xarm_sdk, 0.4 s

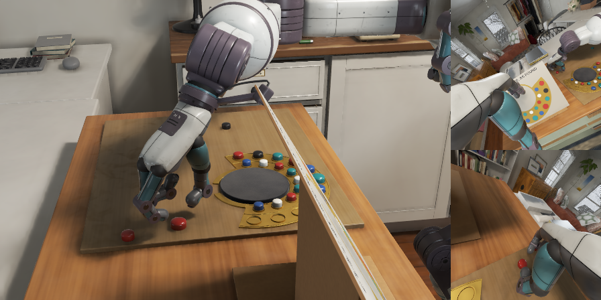R 848 284 34, 0 0 -100, 82 57 0, 22, tips 24 28 133, 25 87 135, 9 54 92. L 508 527 321, 0 0 -100, -100 0 0, 119, tips 21 14 152, 30 -130 154, 6 -130 154. Base. Camera 858 1009 479, -11 -90 -43, -99 13 -2
right.set_servo_cartesian([848.5, 283.5, 33.8, 179.9, -0.1, 124.9])
right.set_gripper_position(158)
right.move_thumb(23.8, 28.4, 133.2)
right.move_index(25.0, 87.5, 135.1)
right.move_middle(8.9, 54.3, 92.5)
left.set_servo_cartesian([507.8, 526.9, 321.3, 180.0, 0.0, -90.0])
left.set_gripper_position(850)
left.move_thumb(21.4, 13.5, 151.9)
left.move_index(29.9, -129.6, 153.6)
left.move_middle(5.8, -130.1, 154.5)
base.move(0.0, 0.0, 0.0)

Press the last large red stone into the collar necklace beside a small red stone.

right.set_servo_cartesian([848.7, 286.0, 22.3, 179.7, -0.1, 124.8])
right.set_gripper_position(133)
right.move_thumb(23.8, 31.9, 133.2)
right.move_index(25.0, 84.0, 135.1)
right.move_middle(8.9, 54.8, 92.0)
left.set_servo_cartesian([507.7, 527.2, 321.4, 180.0, 0.0, -90.0])
base.move(0.0, 0.1, 0.0)
